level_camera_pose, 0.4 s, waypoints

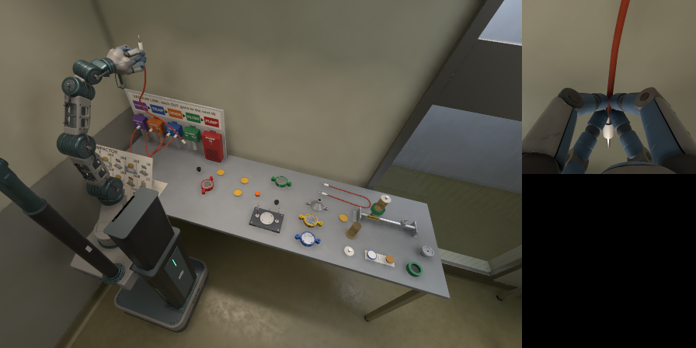R -526 473 1118, 41 10 91, -61 -71 36, 9, tips 0 -14 158, 14 0 157, 0 14 159, -15 0 157. Base. Camera 1183, 5 75 67, 100 -6 0
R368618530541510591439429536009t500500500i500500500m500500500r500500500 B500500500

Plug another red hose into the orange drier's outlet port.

R370625530539517591440430539000t500526484i466500475m500462472r535500475
